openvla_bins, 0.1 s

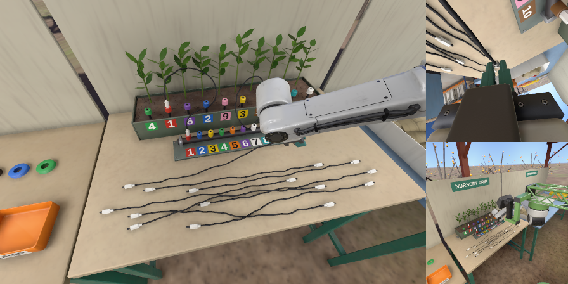R 273 -4 561, 61 41 68, 12 -89 44, 11. Base. Head -12 50. Camera 538, 0 -64 -77

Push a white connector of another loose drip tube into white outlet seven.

126 123 122 135 126 141 0 128 128 128 128 128
